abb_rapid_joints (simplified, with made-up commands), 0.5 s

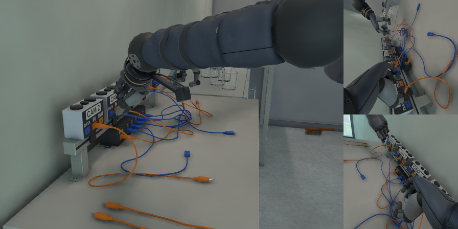R joints 83 44 -94 107 70 -45 35, 530 -72 141, -9 15 -98, 79 61 2, 16, tips 17 26 106, 17 69 108, 6 44 74, -10 41 66, -22 39 60. L joints 79 64 -91 97 107 -32 -81, 604 260 148, 60 2 -80, -4 100 0, 12, tips 18 -28 106, 18 -66 107, 6 -44 74, -10 -41 66, -21 -39 60. Torso joints 725. Base. Camera 276 953 397, 26 -91 -31, -96 -28 1
T_ROB_R: MoveAbsJ [82.7,44.5,-94.3,107.0,70.4,-44.6,34.6], v10, fine, tool0;
T_ROB_R: g_MoveTo 15.8;
T_ROB_R: Set_thumb [17.1,25.5,106.2];
T_ROB_R: Set_index [17.4,68.9,107.7];
T_ROB_R: Set_middle [6.5,43.7,74.1];
T_ROB_R: Set_ring [-9.8,40.7,65.6];
T_ROB_R: Set_little [-21.5,39.3,59.7];
T_ROB_L: MoveAbsJ [78.8,63.8,-91.3,96.7,106.6,-32.3,-80.7], v10, fine, tool0;
T_ROB_L: g_MoveTo 11.9;
T_ROB_L: Set_thumb [17.6,-28.0,105.9];
T_ROB_L: Set_index [17.6,-65.8,107.4];
T_ROB_L: Set_middle [6.2,-44.0,74.5];
T_ROB_L: Set_ring [-9.8,-40.6,66.0];
T_ROB_L: Set_little [-21.4,-38.9,59.8];
Set_torso [725.1];
Set_base [0.0,0.0,0.0];

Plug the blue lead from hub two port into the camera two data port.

T_ROB_R: MoveAbsJ [82.7,39.1,-91.6,110.7,61.9,-50.5,53.0], v150, fine, tool0;
T_ROB_R: g_MoveTo 10.9;
T_ROB_R: Set_thumb [17.1,28.6,106.2];
T_ROB_R: Set_index [17.4,65.1,107.1];
T_ROB_R: Set_middle [6.5,43.8,73.7];
T_ROB_R: Set_ring [-9.9,40.4,65.0];
T_ROB_R: Set_little [-21.3,39.4,59.7];
T_ROB_L: MoveAbsJ [74.0,68.4,-84.9,97.9,120.1,-39.6,-100.5], v80, fine, tool0;
T_ROB_L: g_MoveTo 11.7;
T_ROB_L: Set_thumb [17.5,-27.9,105.9];
T_ROB_L: Set_index [17.2,-65.9,107.3];
T_ROB_L: Set_middle [6.1,-44.0,74.6];
T_ROB_L: Set_ring [-9.9,-40.7,65.7];
T_ROB_L: Set_little [-21.2,-38.9,59.8];
Set_base [0.1,0.0,0.0];
